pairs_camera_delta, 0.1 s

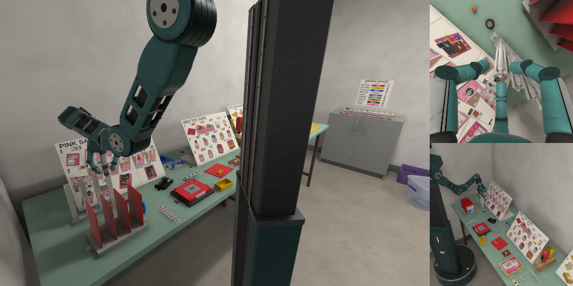R -442 112 792, 0 94 35, -47 31 -83, 34, tips 0 -29 151, 20 12 151, -21 12 151. Base. Camera 559, 1 -94 -35

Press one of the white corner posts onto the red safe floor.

position x=+0 y=+32 z=+14 rotation rx=+0.0 ry=+0.2 rz=+0.2 grip=-2 thumb thumb_x=+0 thumb_y=+3 thumb_z=-1 index index_x=-2 index_y=-1 index_z=-1 middle middle_x=+3 middle_y=-2 middle_z=-1 | base forward=+0 left=+0 turn_left=+0.0
